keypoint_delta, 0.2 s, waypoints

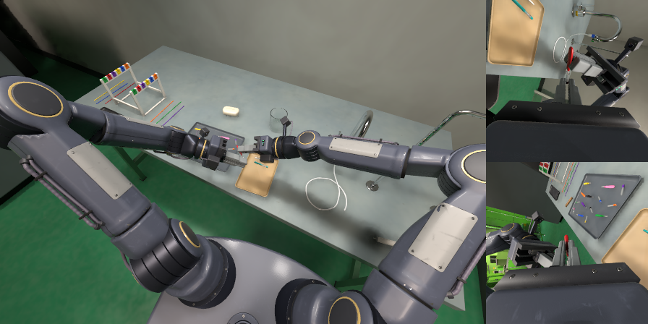R -1 528 416, -84 45 30, 53 79 29, 6. L -2 534 366, 92 38 -11, 38 -92 8, 6. Camera 716, 0 82 57, 100 0 0

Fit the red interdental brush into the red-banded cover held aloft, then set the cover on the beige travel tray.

R502500496502504502497497499 L500500500498504500502496500
